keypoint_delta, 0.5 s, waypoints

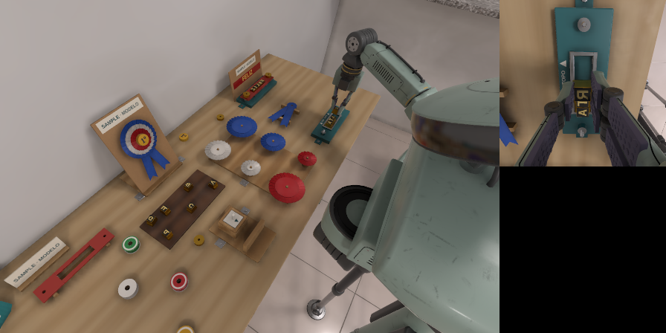R 356 647 816, 0 100 -1, 84 0 -54, 19. Base. Camera 1586, 3 78 63, 100 -4 0

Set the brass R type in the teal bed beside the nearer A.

R505518506505500499497500504
